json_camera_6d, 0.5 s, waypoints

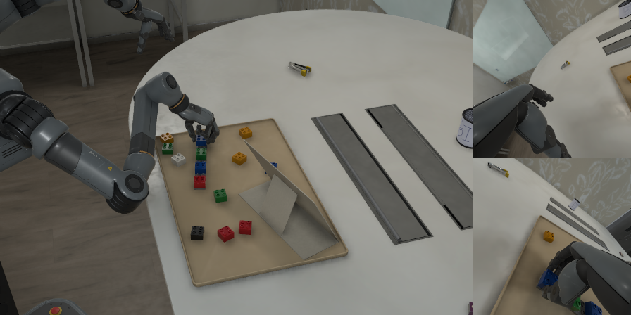R -106 -61 1911, 0 78 62, 100 0 0, 25, tips 17 25 123, 25 66 125, 6 66 124, -14 43 56. L -254 -354 1934, 0 79 62, -68 45 -57, 96, tips 17 13 122, 29 -106 123, 6 -107 125, -18 -107 121. Camera 2225, 0 -79 -62
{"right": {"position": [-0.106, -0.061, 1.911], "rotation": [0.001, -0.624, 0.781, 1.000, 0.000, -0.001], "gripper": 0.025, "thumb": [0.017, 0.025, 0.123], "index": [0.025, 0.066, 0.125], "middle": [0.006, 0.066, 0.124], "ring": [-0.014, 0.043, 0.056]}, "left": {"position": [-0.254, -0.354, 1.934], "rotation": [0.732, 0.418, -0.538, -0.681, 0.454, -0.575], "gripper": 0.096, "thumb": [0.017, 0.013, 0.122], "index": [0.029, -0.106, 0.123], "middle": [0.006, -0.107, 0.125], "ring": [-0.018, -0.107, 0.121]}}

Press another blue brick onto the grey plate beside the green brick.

{"right": {"position": [-0.106, -0.055, 1.916], "rotation": [0.000, -0.623, 0.782, 1.000, 0.000, 0.001], "gripper": 0.011, "thumb": [0.023, 0.062, 0.108], "index": [0.023, 0.046, 0.118], "middle": [0.006, 0.049, 0.117], "ring": [-0.013, 0.042, 0.056]}, "left": {"position": [-0.255, -0.355, 1.935], "rotation": [0.731, 0.419, -0.539, -0.682, 0.453, -0.574], "gripper": 0.096, "thumb": [0.017, 0.013, 0.122], "index": [0.029, -0.106, 0.123], "middle": [0.006, -0.107, 0.125], "ring": [-0.018, -0.107, 0.121]}}
